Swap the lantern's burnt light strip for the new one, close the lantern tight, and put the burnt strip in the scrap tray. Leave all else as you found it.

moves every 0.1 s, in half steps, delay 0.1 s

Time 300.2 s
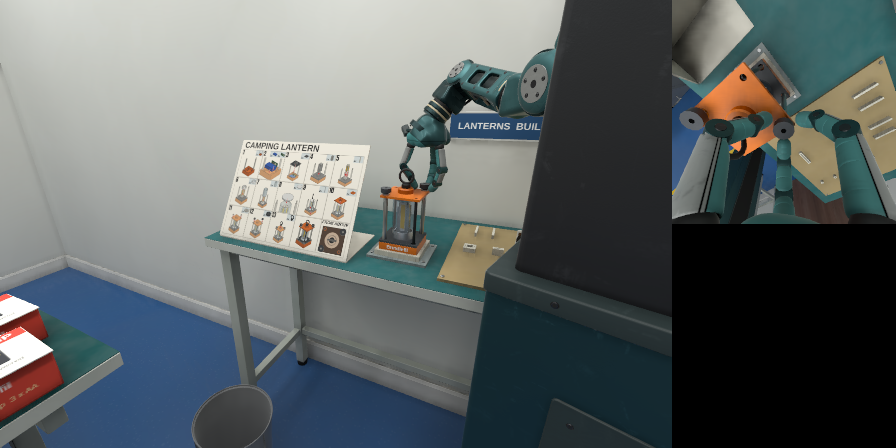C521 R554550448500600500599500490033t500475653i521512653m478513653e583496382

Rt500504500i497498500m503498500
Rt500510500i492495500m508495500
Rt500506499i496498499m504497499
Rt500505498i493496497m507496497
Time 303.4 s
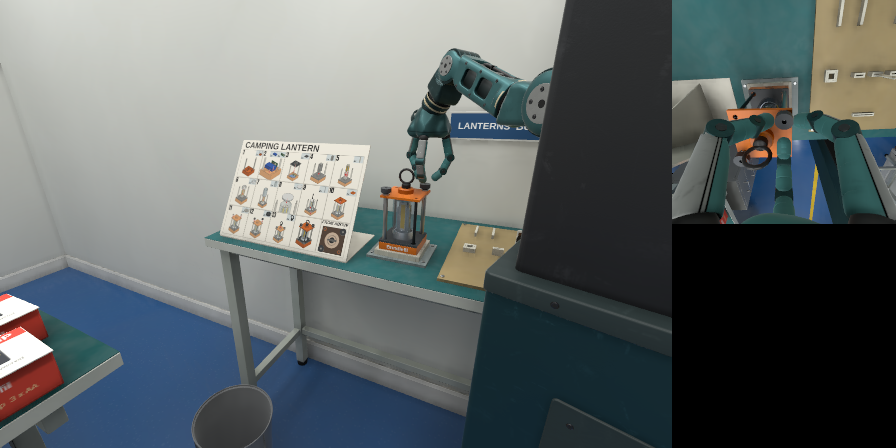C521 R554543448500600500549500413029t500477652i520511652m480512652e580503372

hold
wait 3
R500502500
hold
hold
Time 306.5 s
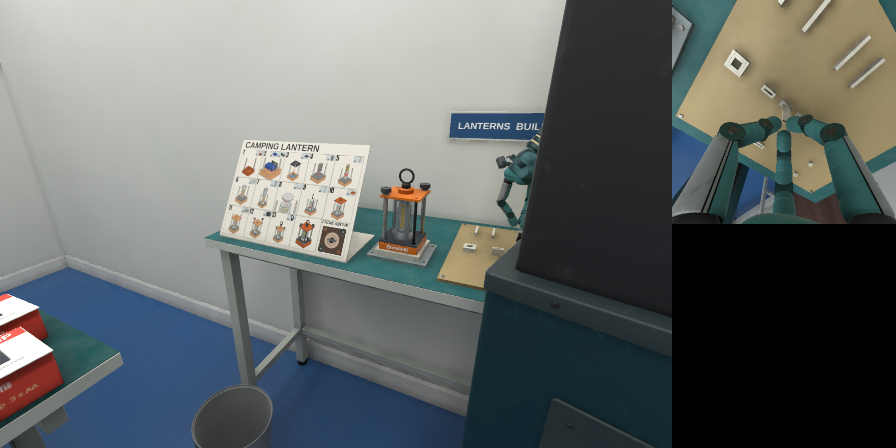C521 R606571429500600500596500473007t500487652i510506652m490506652e603508361

R500518502
hold
R500502500
hold
hold
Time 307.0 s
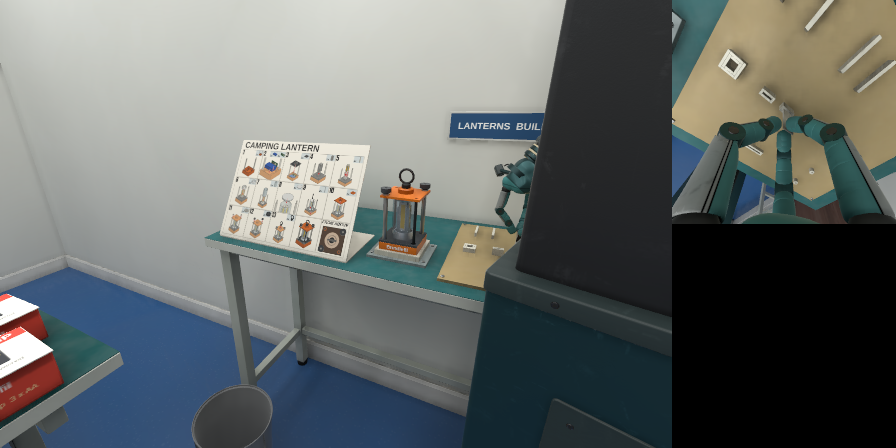C521 R606573429500600500596500474007t500487652i510506652m490506652e603508362

Rt500504500i496498500m504498500
hold
Rt500505500i496498500m504498500
Rt500505500i501500500m500500499
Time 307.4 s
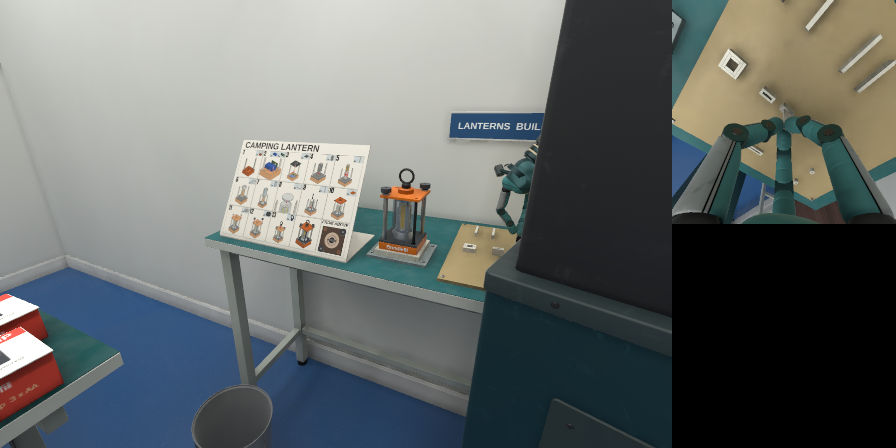C521 R606573429500600500596500474002t500491653i508505653m492505653e603508362

R500496500t500502499i497498498m504498498
R500490500t500504497i492495495m508495495
R500482500t500506496i489494494m511494494
R500474500
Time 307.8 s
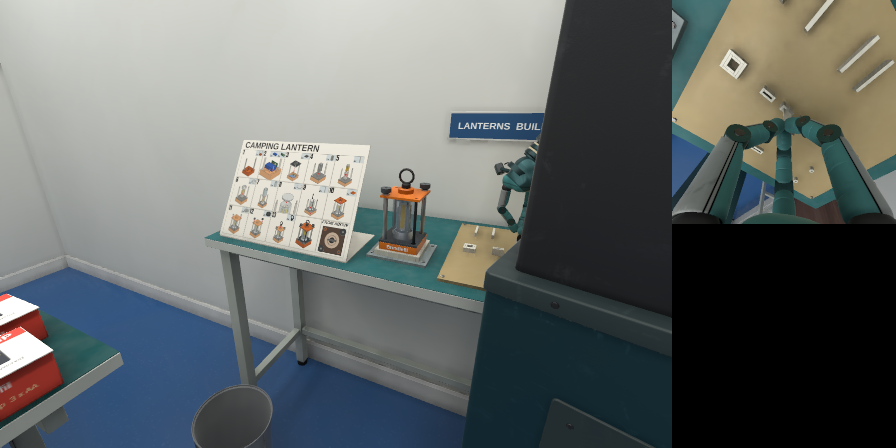C521 R606571429500600500596500474000t500493652i507504652m493504652e603508362

R500472500
R500476498t500505497
R500486500
R500494500
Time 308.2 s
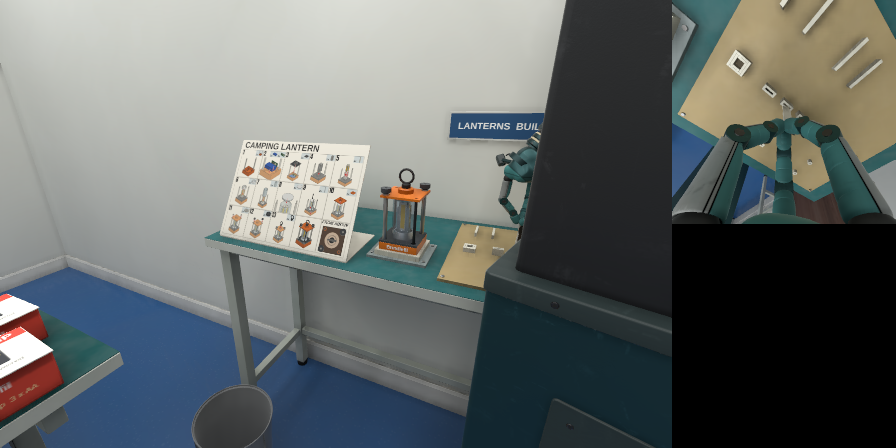C521 R606566429500600500596500474000t500494651i507504652m493504652e603508361

hold
hold
hold
R513482504502508500500i491495495
R527462509504514499500
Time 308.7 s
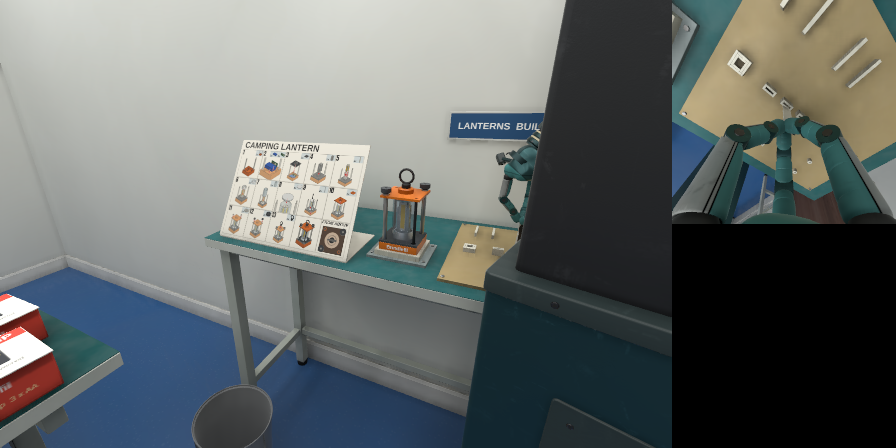C521 R606566429500600500596500473000t500494651i507504652m493504652e603508361

R542442514506520499500
R554428516508526499500
R558420516508530499500
R558416516508532499500
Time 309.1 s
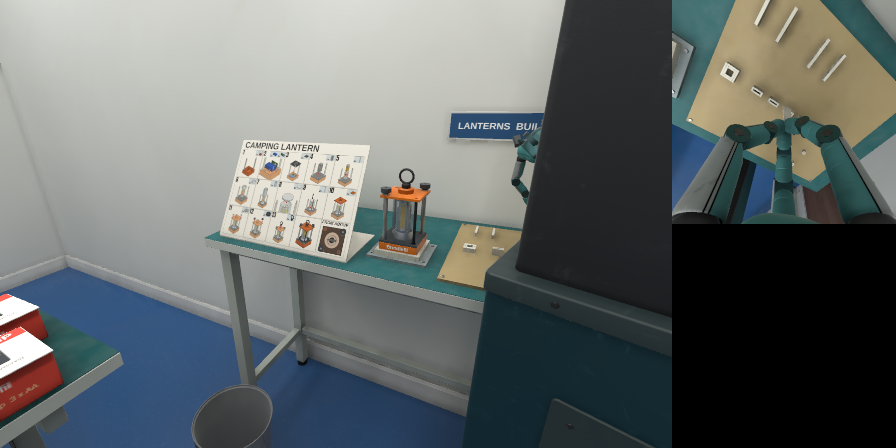C521 R616552432501600505590502457000t500494651i507504652m493504652e607507362

R558414514510532500500
R559416512510532500500
R561416513511532498500
R559416512509532497500
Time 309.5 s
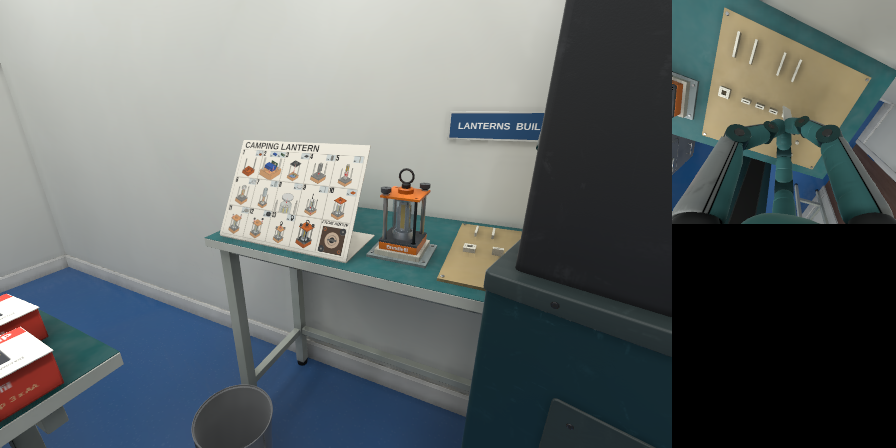C521 R628534435503599512578506437000t500494651i507504652m493504652e613505365

R559414512508530499500
R559416512508530499500
R559418512510530500500
R555422512510530500500
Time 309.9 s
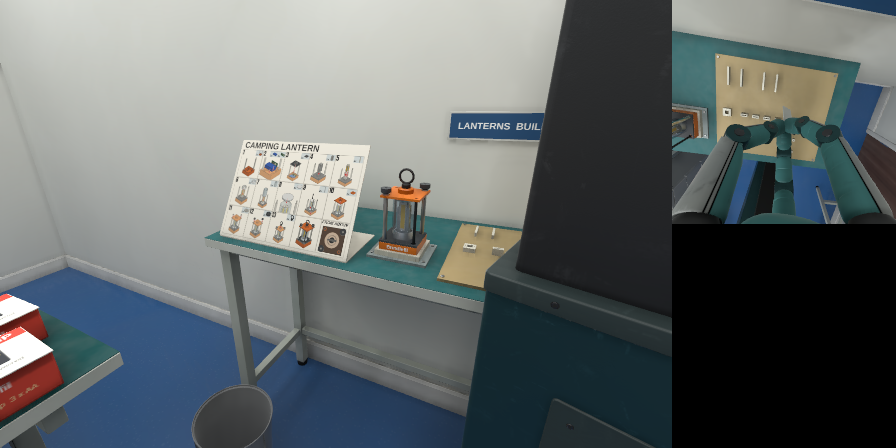C521 R641516438507598518561510422000t500494651i507504652m493504652e620499370

R545436510506524499500
R533452508504518499500
R518474503502510498500
hold
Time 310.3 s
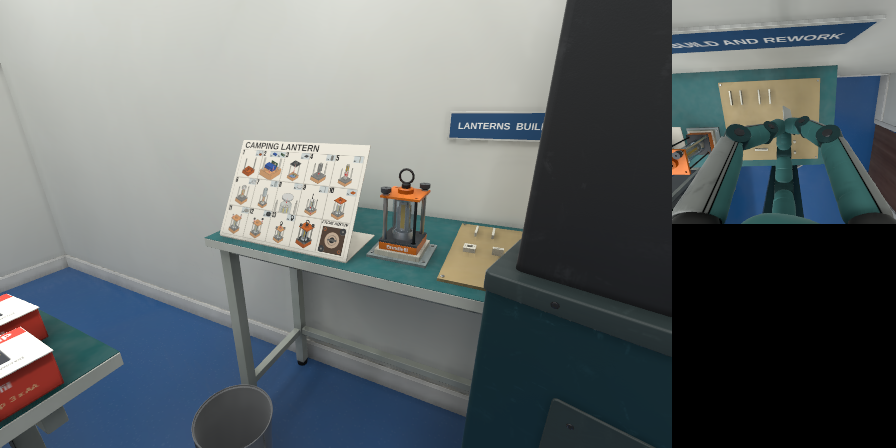C521 R650503440511597521548514413000t500494651i507504652m493504652e625495374

Rt500504498i490496495
Ri490496495m510495494
Ri490496494
Ri490496494
Ri490496494 B500500501
Ri491496495 B500500505
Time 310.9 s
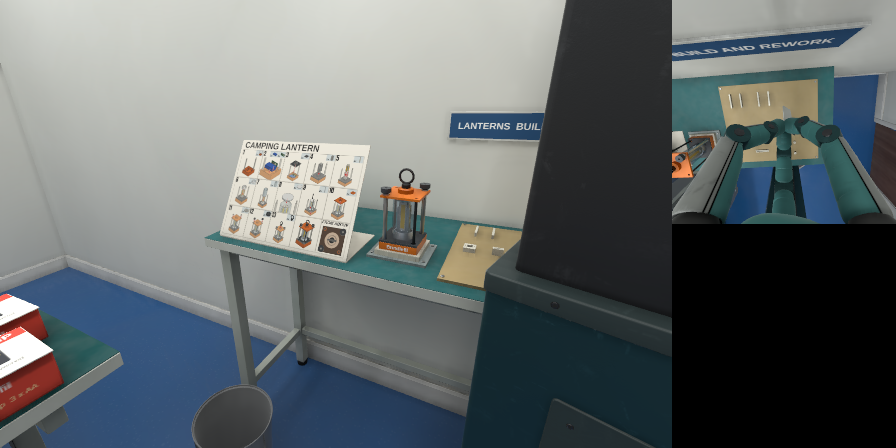C521 R650503440511597521547514413000t500494651i507504652m493504652e625495374

Ri491496495 B500500511
Ri490496495 B500500518
Ri490496495 B500500524
R498500502i490496495 B500500530
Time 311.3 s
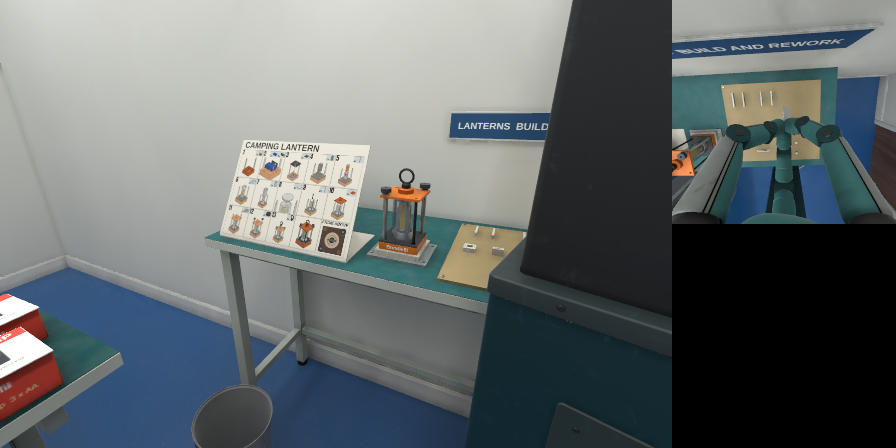C521 R646503443510597522551514415000t500494651i507504652m493504652e622495376

Ri490496494m510495494 B500500535
Ri490496494 B500500540
Ri490496494m510495494 B500500545
Ri490497495m510495494 B500500550
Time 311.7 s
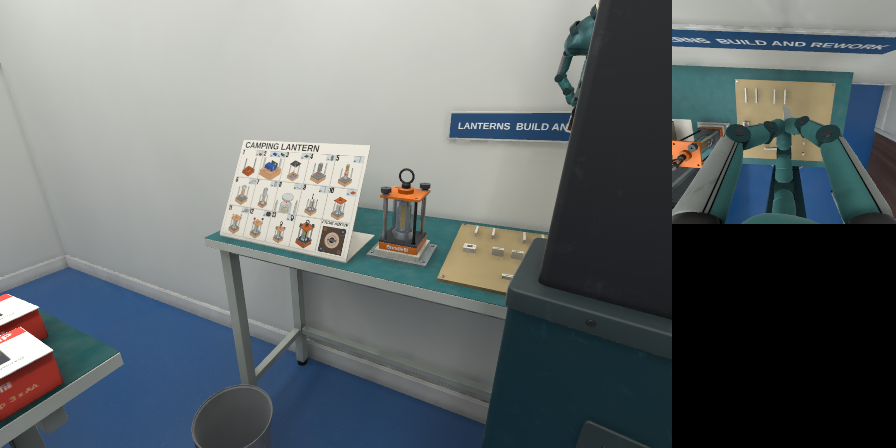C521 R631503449508597523560514421000t500494651i507504652m493504652e614495381

R497500501i490497495m510495494 B500500555
Ri490497495m510495494 B500500559
Ri490497495m510495494 B500500564
Ri490497495m510495494 B500500567
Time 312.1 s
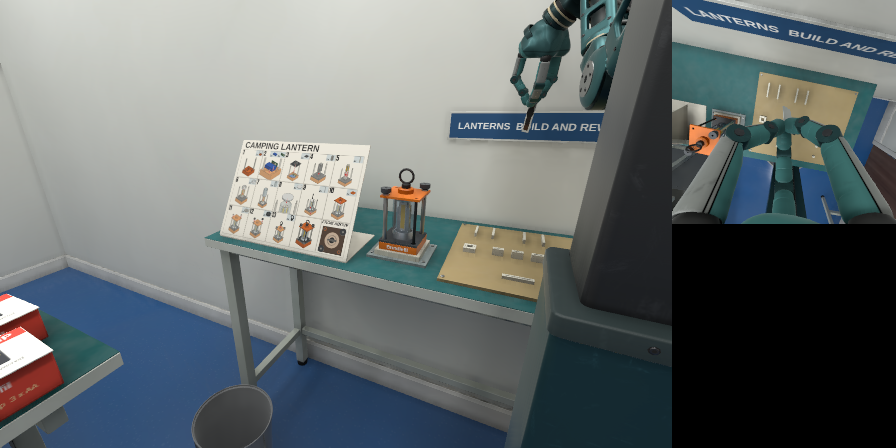C521 R607503457504597524572514432000t500494651i507504652m493504652e602495386

Ri490497495m510495494 B500500571
Ri490497495m510495494 B500500574
Ri490497495m510495494 B500500577
Ri490497495 B500500580
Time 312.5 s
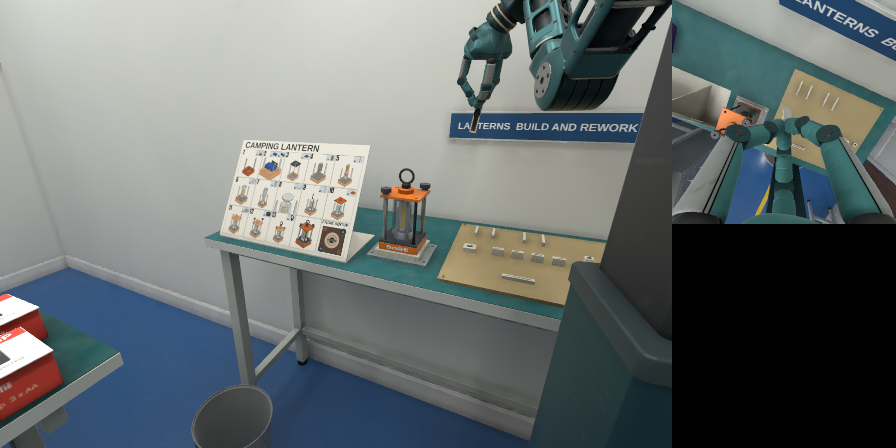C521 R576503459499597524585514449000t500494651i507504652m493504652e586495389

Ri490497494m510495494 B500500582
Ri490497494m510495494 B500500584
Ri490497495m510495494 B500500585
Ri490497495m510495494 B500500586
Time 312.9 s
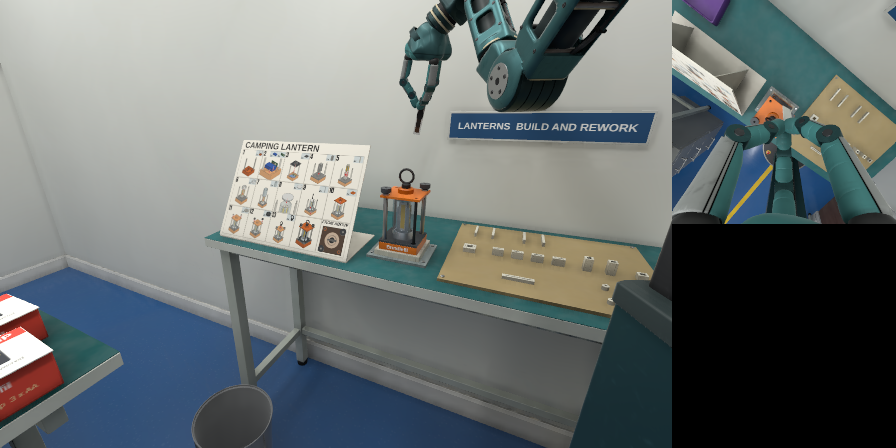C521 R541503454493597523595513472000t500494651i507504652m493504652e567495389

Ri490497495m510495494 B500500587
R499498498i490497495 B500500587
Ri490497495 B500500587
Ri490497495m510495495 B500500586
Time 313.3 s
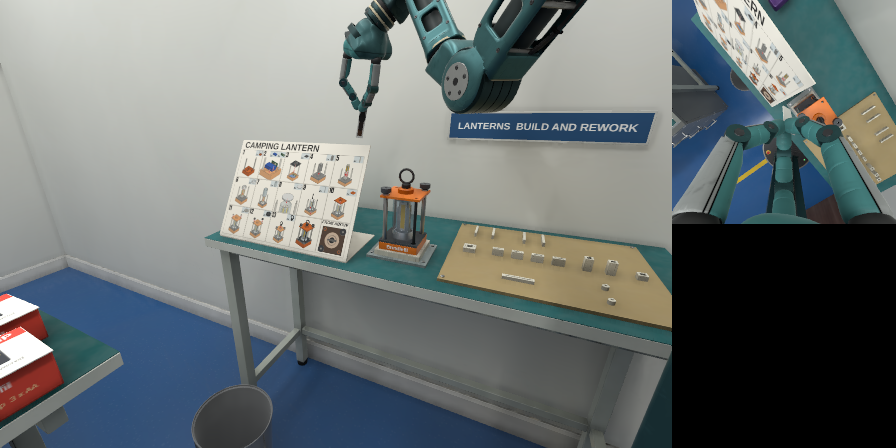C521 R506503440487597520599514497000t500494651i507504652m493504652e548495383

Ri490497495m510495495 B500500585
Ri490497495 B500500583
Ri490497495m510495494 B500500582
Ri490497495m510495494 B500500579
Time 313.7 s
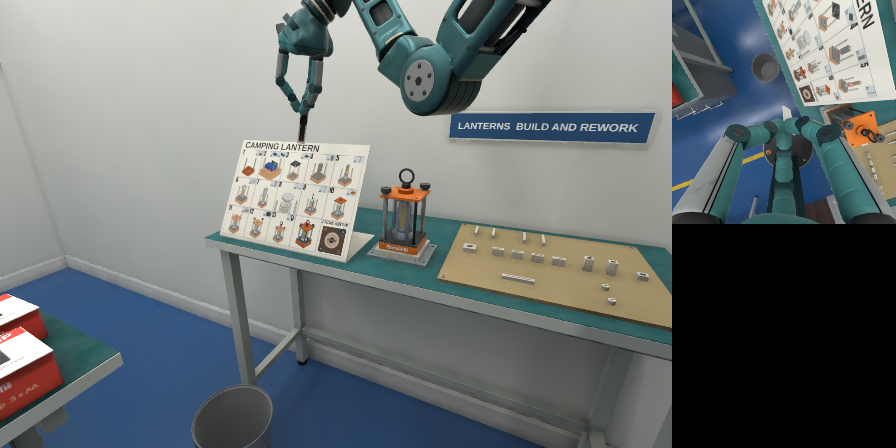C521 R477503418483597516597513522000t500494651i507504652m493504652e532495374

Ri489497495m510495494 B500500577
Ri490497495m510495494 B500500573
Ri490497495m510495494 B500500570
Ri490497495m510495494 B500500566
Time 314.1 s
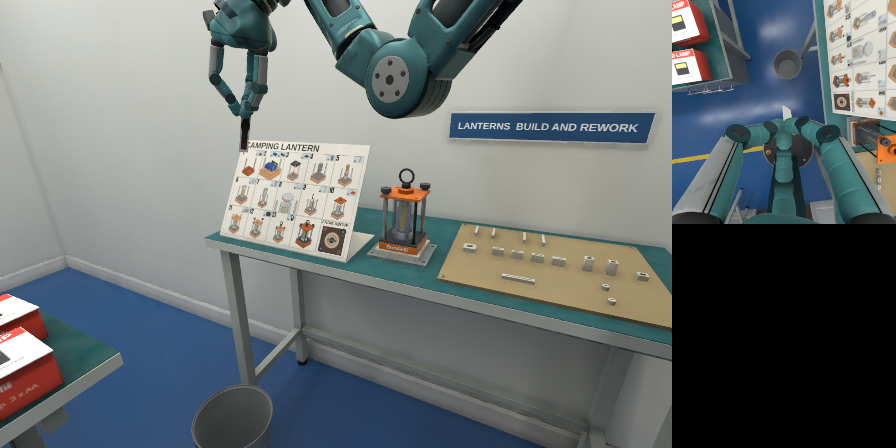C521 R456503392479597512589513543000t500494651i507504652m493504652e520495362

R502500502i490497495m510495494 B500500562
Ri490497495m510495494 B500500557
Ri490497495m510495494 B500500553
Ri490497495m510495494 B500500548
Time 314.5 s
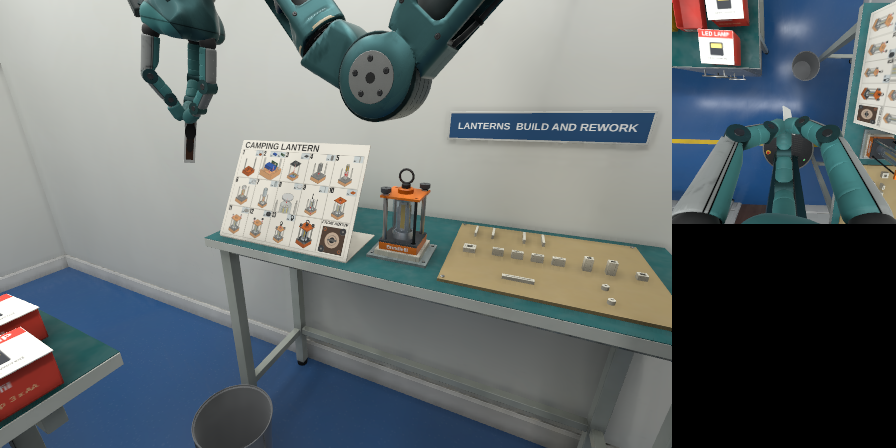C521 R444503369478597508580513559000t500494651i507504652m493504652e512495351

Ri490497495m510495494 B500500543
Ri490497495m510495494 B500500538
Ri490497495m510495494 B500500532
Ri490497495m511495494 B500500527
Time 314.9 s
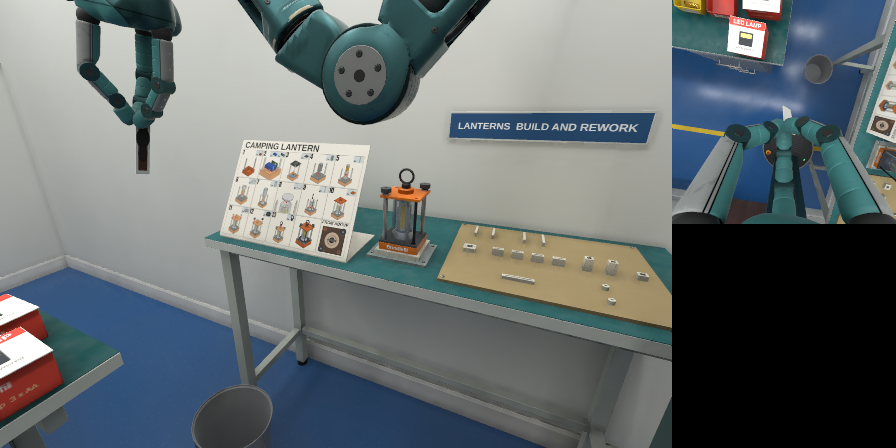C521 R438503351477597505572513568000t500494651i507504652m493504652e509495343

R501500503i490497495m511495494 B500500521
Ri490497495m511495494 B500500515
R501500503i489497495m511495494 B500500508
Ri490497495m511495494
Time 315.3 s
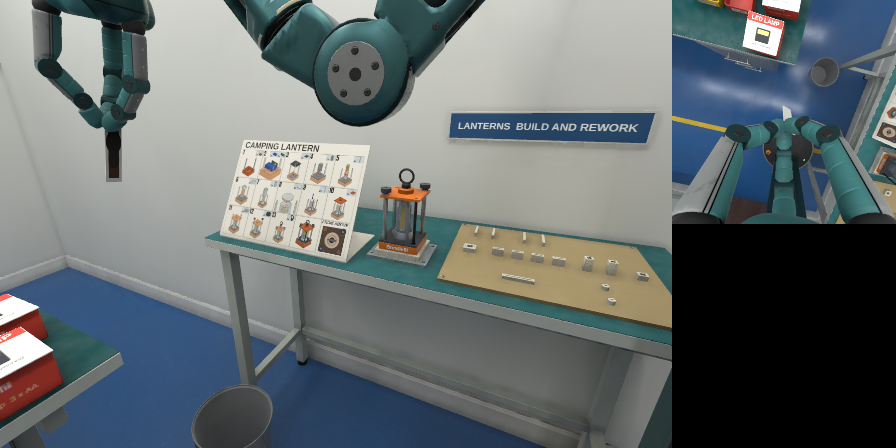C521 R436503344476597504568514572000t500494651i507504652m493504652e507495340

Ri489497494m511495493 B504500495
Ri489497494m511495493 B511500485
Ri490497494m511495493 B519500473
R495504506i490497494m510496494 B526499463
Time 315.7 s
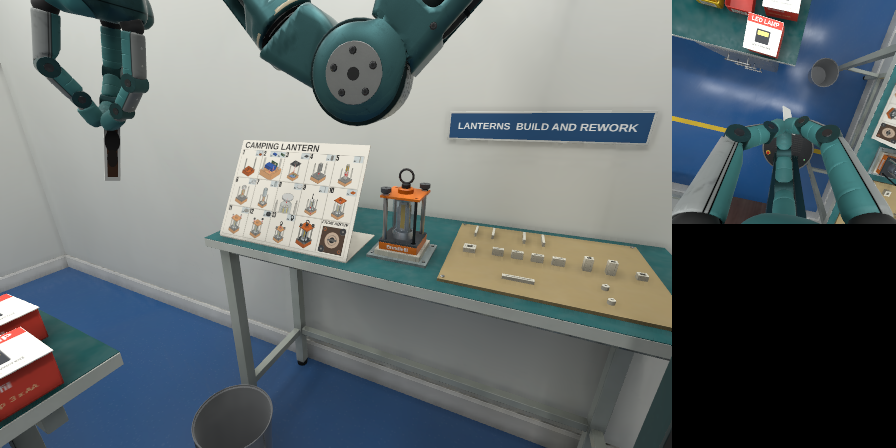C521 R435502348476597505570514571000t500494651i507504652m493504652e505495345

Ri490497494m510496494 B532499454
Ri490497495m511495494 B538498447
Ri490497495m511495494 B544498439
R501500503i490497495m511495494 B549497432
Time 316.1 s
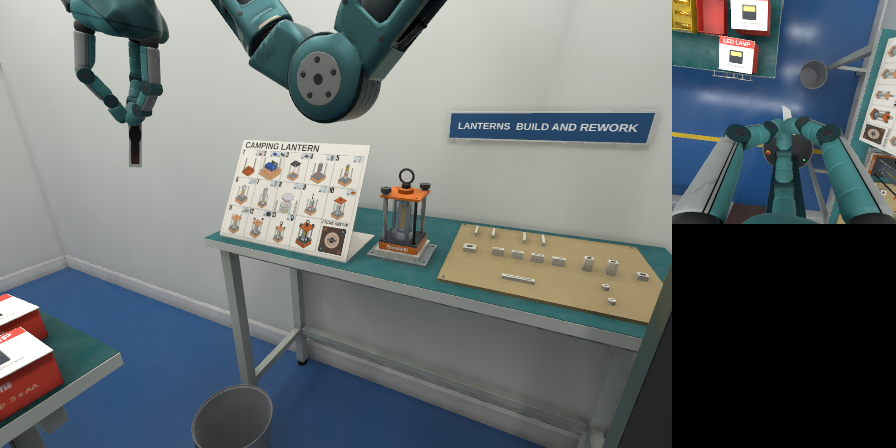C521 R428503376477597508579513560000t500494651i507504652m493504652e497495364

R501500504i489497495m511495494 B552497427
Ri489497495m511495494 B555496424
Ri489497495m511496494 B557496421
Ri489497494m511495494 B558495419
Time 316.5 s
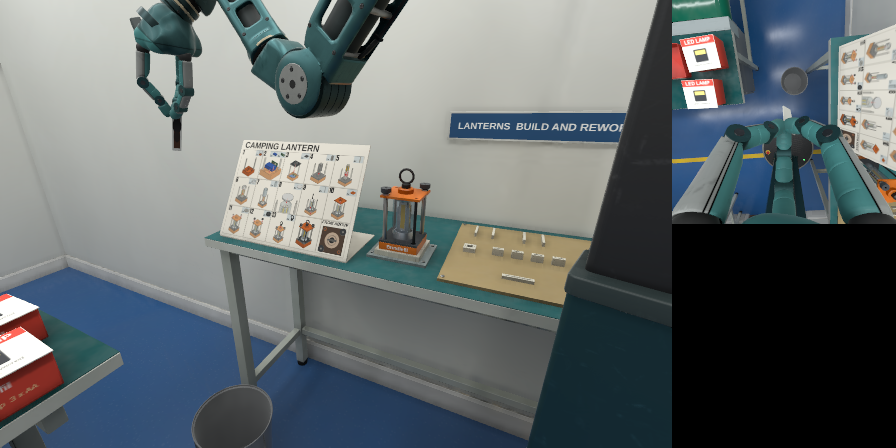C521 R426503420480597513590513541000t500494651i507504652m493504652e490495394

Ri489497494m511495494 B558495419
Ri489497494m511495494 B558496422
Ri490497495m511495494 B556496425
Rt500503498i490497495m511495494 B553496427
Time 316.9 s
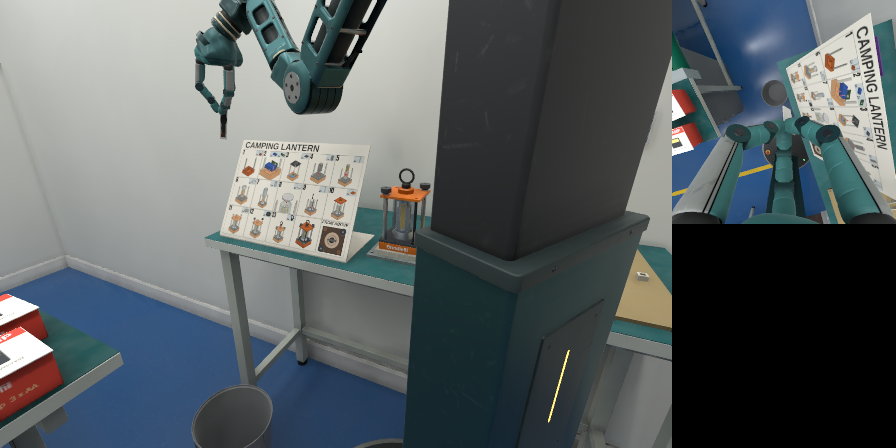C521 R435503467483597517597514518000t500494651i507504652m493504652e491495426

Ri490497494m511495493 B549496431
Ri489497494m511495493 B545497439
Ri490497494m510496494 B540497447
Ri490497495m510496494 B534498455
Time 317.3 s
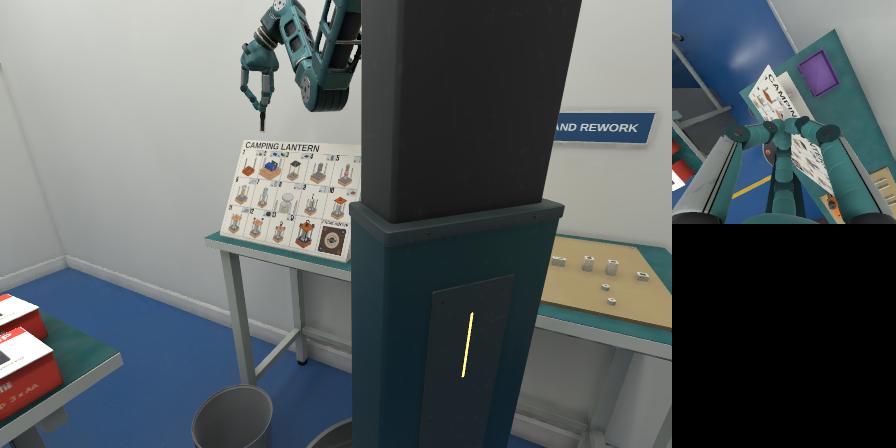C521 R451503505487597520599514498000t500493651i507504652m493504652e497495451

R500498496i490497495m511496494 B528498463
R498498494i490497495m511496494 B521499472
Ri490497495m511496494 B513499482
R497498495i490497495m511496494 B506499492
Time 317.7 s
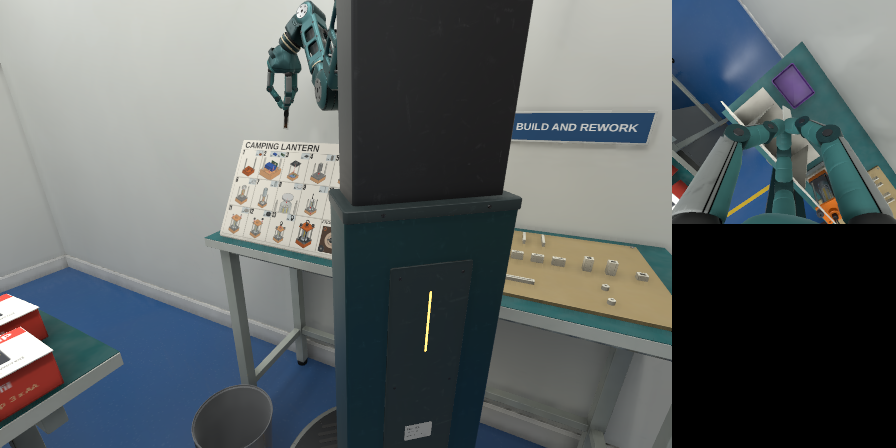C521 R462503522489597521598514488000t500493651i507504652m493504652e501495463

Rt500505498i490497495m511495494
Ri490497495m511495494
Ri490497495m511495494
Rt500504498i489498495m511495494
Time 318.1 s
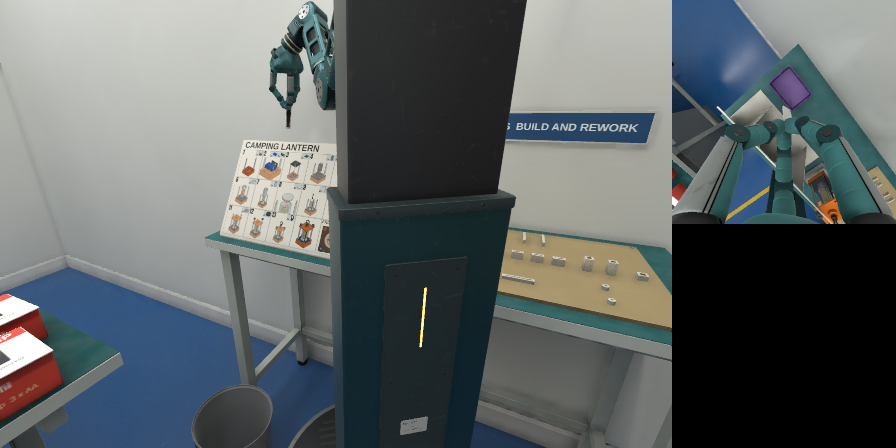C521 R463503523489597522598514487000t500494651i507504652m493504652e501495463

Ri489498495m511495494
Ri489497495m511496494
Ri489497495m511496494
Ri489497494m511496494
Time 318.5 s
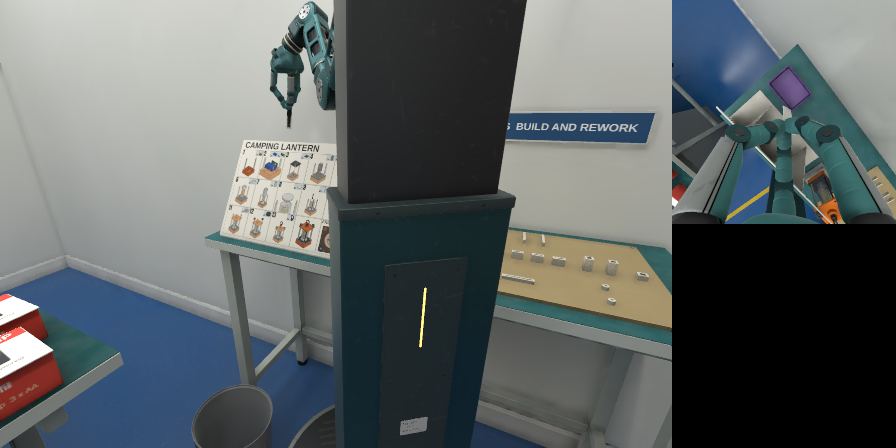C521 R463503523489597521598514487000t500494651i507504652m493504652e501495463

Ri489498494m511496494
Ri489498494m511496494 B500500500
R503514510498500496500i489498495m511496494
R505532520498498492500i489498495m511496494
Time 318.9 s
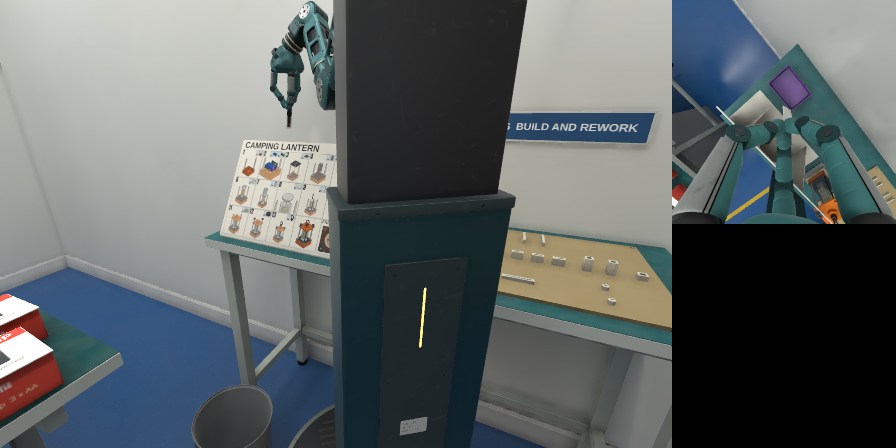C521 R463503523490597521598513487000t500494651i507504652m493504652e501495463

R506554530498498487500i489498495m511496494
R509572536497498484500i489498494m511496494
R509582536496498482500i489498494m511496494
R507586532497498484500i489498494m511496494
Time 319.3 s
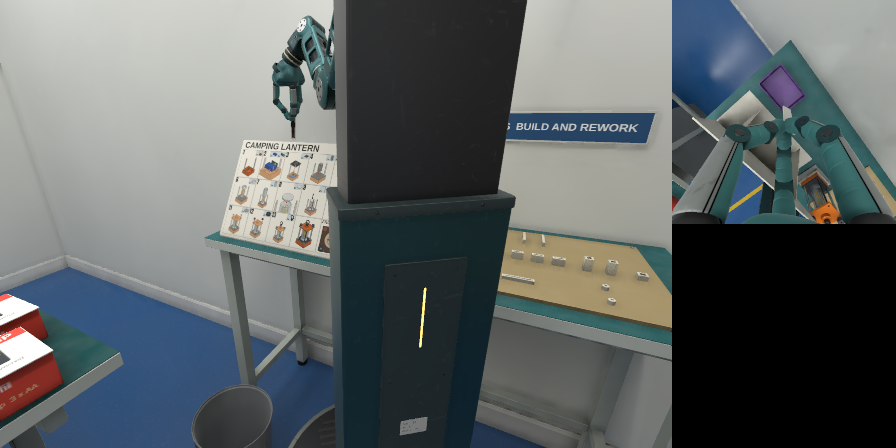C521 R465516530499598518599503488000t500494651i507504652m493504652e501494464

R505588524500498491500i489498495m511496494
R506592517i489498495m511496494
R504594509i489498495m511496494
R502596504i489498495m511496494
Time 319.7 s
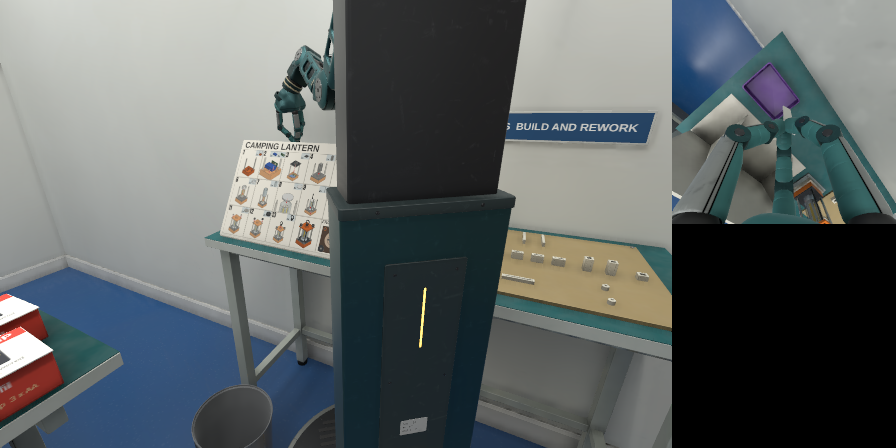C521 R466536535505598517599497489000t500494651i507504652m493504652e502496462

R501596502i489498494m511496494
R500596500i489498494m511496494
R500598500i489498494m511496494
R500596500i489498495m511496494
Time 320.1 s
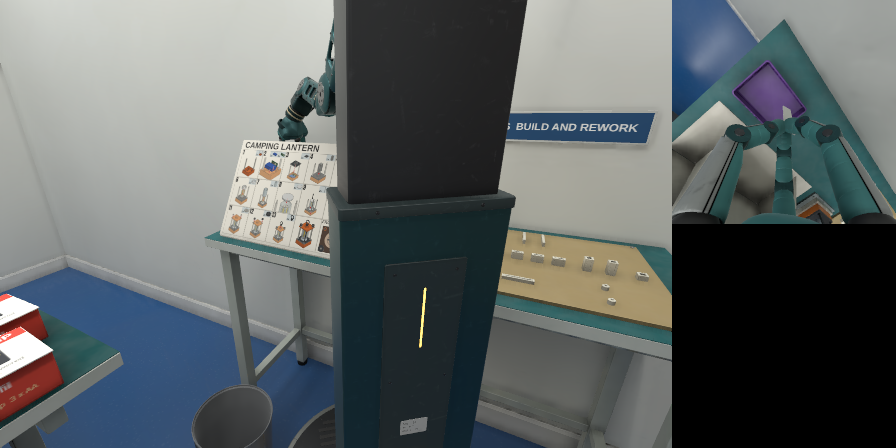C521 R466556535505598517599497489000t500494651i507504652m493504652e502497461

R500582500i489498495m511496494
R500564500i489498495m511496494
R500540500i489498495m511496494
R500520500500500500500i489498495m511496494
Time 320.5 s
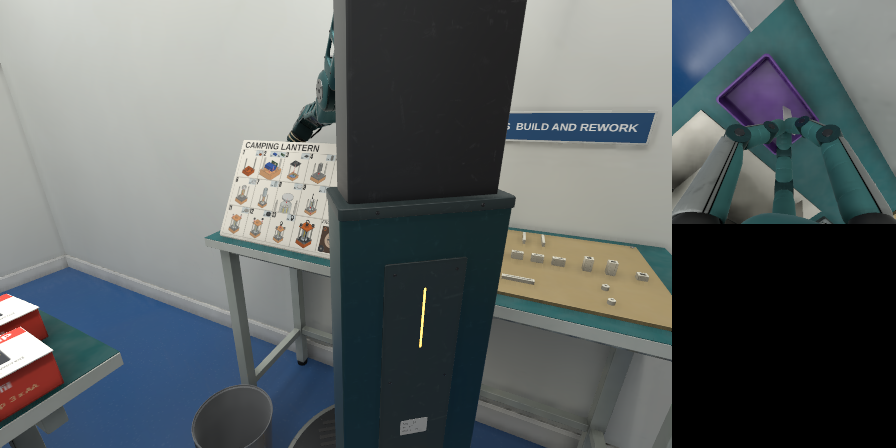C521 R467573535505598518599497489000t500494651i507504652m493504652e501494464

R500506500i489498495m511496494
Ri489498494m511496494
Ri489498494m511496494
Ri489498494m511496494
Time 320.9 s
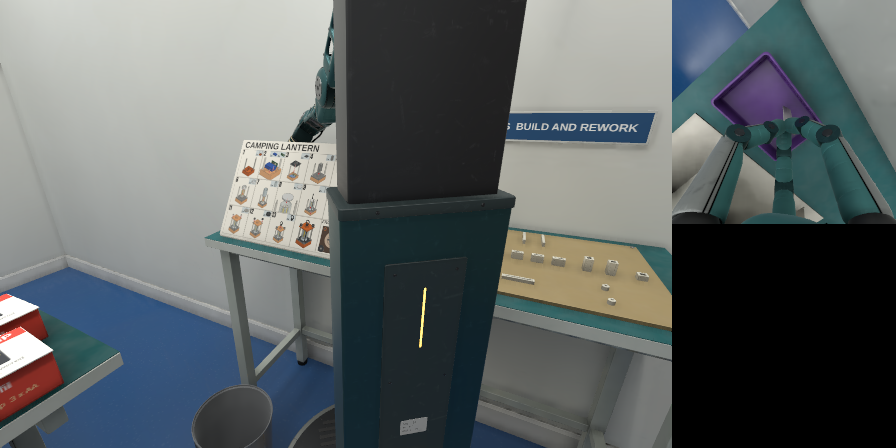C521 R466574535505598518599497489000t500494651i507504652m493504652e501494464

Rt500503498i491498496m509497495
Rt500501499i496499498m504499498
R500498500t500499500i501500500m499500500
Rt500499500
R500500500t500498500i501501500m499501500
Rt500497500i502501500m498501500
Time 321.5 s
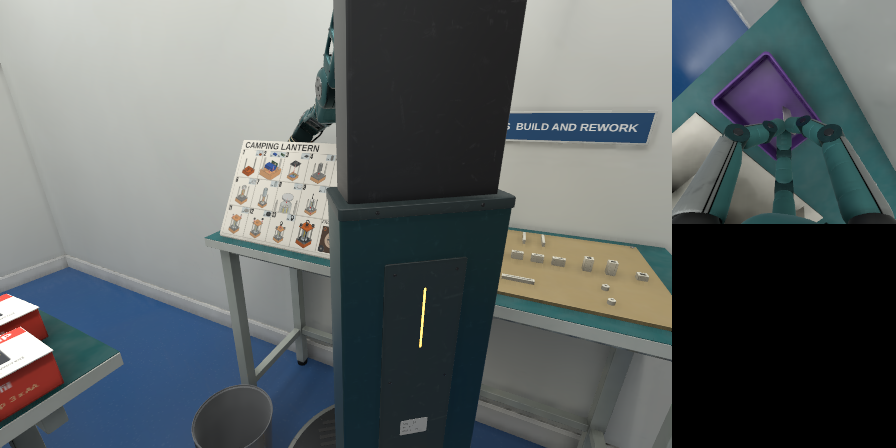C521 R467574535505598518599497489002t500492651i509505652m492505653e501494464

R500498500t500495500i504502499m496502499
R500492500t500489501i509505500m491505500
R500484500t500488501i510506500m490506500
R500466500t500491501
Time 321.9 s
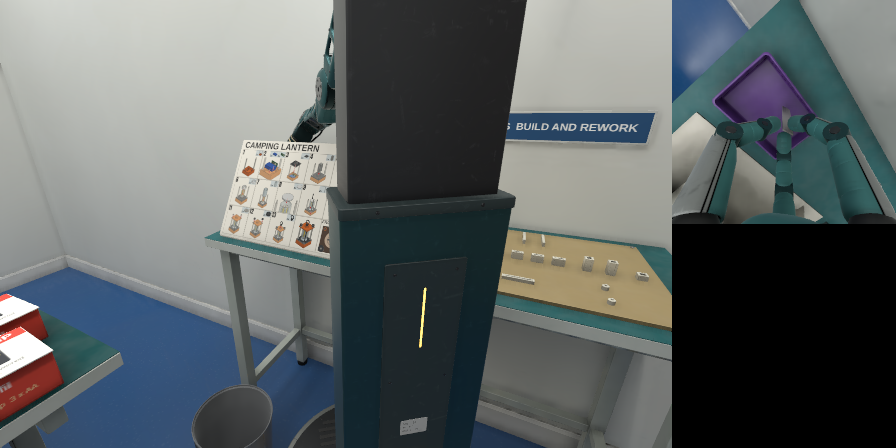C521 R466573535505598518599497489020t500482652i516509652m484509652e501495463

R500444500
R502422499t500498500
R500408500t500499500
R500402500
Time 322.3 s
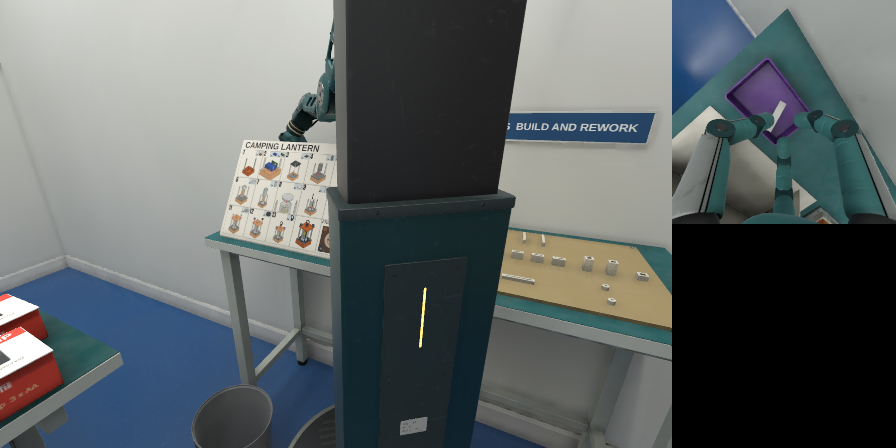C521 R467557535505598518599497489029t500477652i520512652m480511652e502497460

R500398500
R500400500
R500404500
R500418500
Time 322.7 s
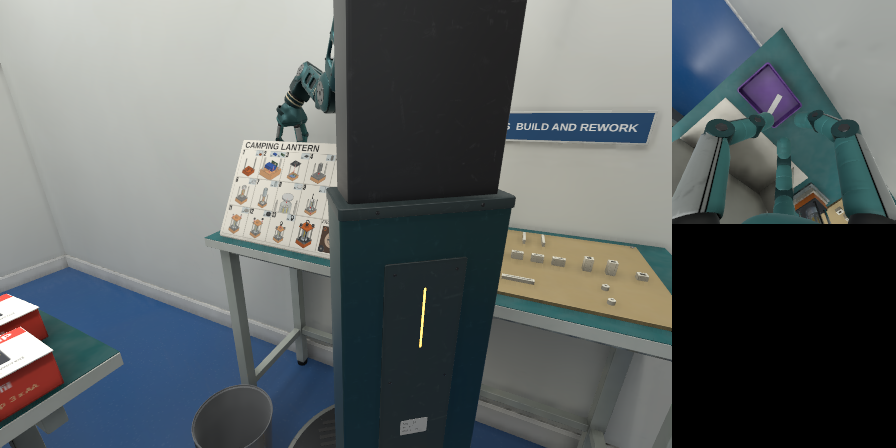C521 R467536535505598518599497489029t500477652i520512652m480511652e502496462

R499438503
R500466500
R500488500
hold
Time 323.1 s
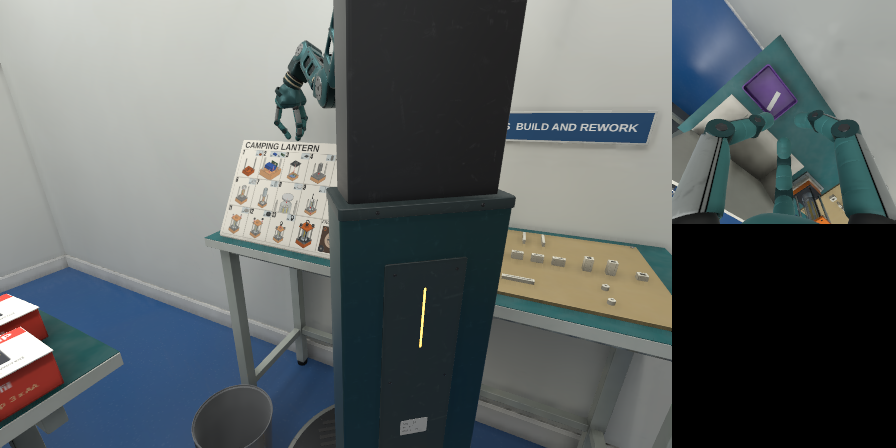C521 R467527535505598518599497489029t500477652i520512652m480511652e501494464

hold
hold
hold
hold
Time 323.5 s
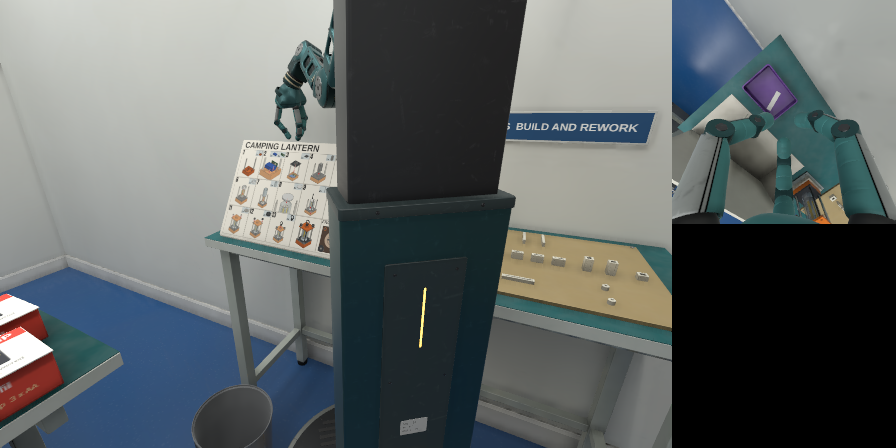C521 R467527535505598518599497489029t500477652i520512652m480511652e501494464

hold
hold
hold
hold
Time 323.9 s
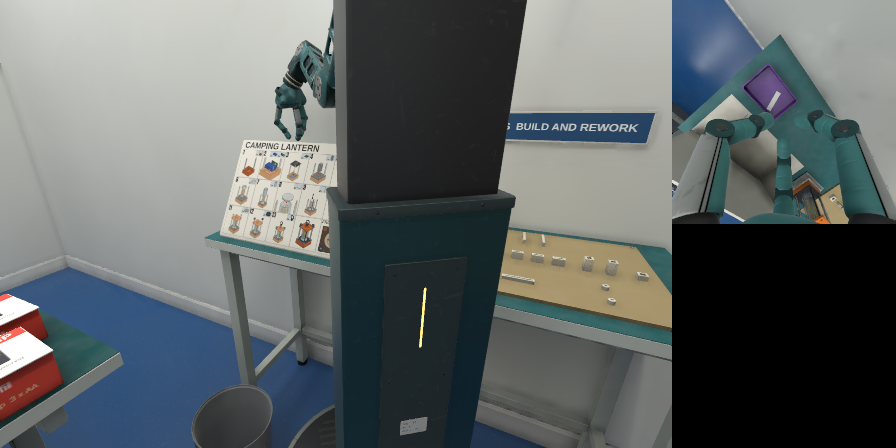C521 R467527535505598518599497489029t500477652i520512652m480511652e501494464

done
